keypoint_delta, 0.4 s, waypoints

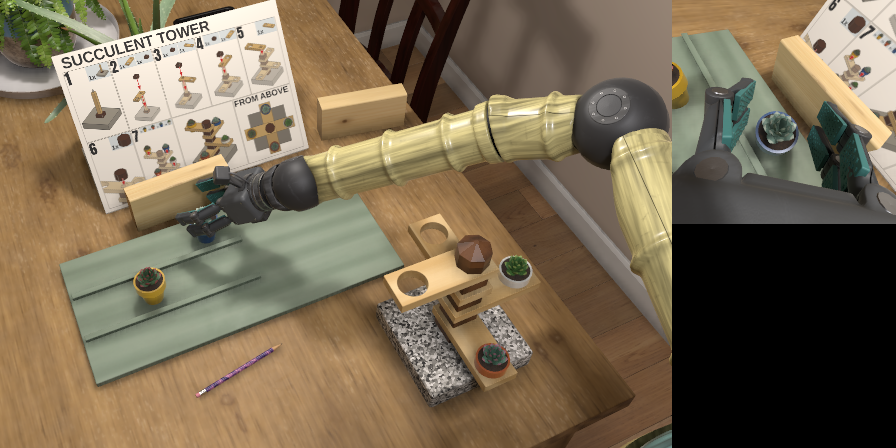R -215 1028 864, -77 58 26, 32 0 95, 70. Camera 1123, 2 78 63, 100 -2 0

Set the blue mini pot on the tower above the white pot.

R500515500501500500501500500
